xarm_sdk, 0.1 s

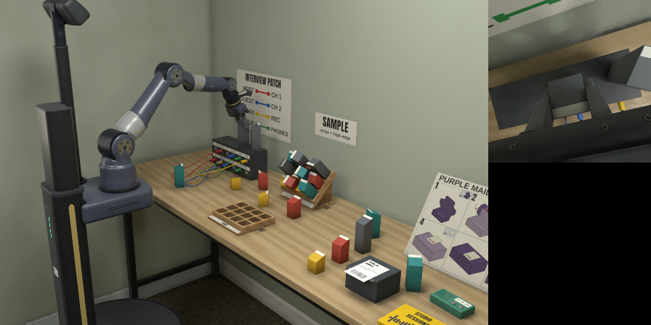R 749 88 235, 41 0 -91, -1 -100 0, 40. Base. Camera -782 -1911 884, 58 75 -31, 79 -61 -1
arm.set_servo_cartesian([748.6, 87.7, 235.5, -179.9, -24.0, -0.6])
arm.set_gripper_position(306)
base.move(0.0, 0.0, 0.0)

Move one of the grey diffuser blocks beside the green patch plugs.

arm.set_servo_cartesian([743.3, 87.0, 252.9, -179.9, -24.1, -5.0])
arm.set_gripper_position(231)
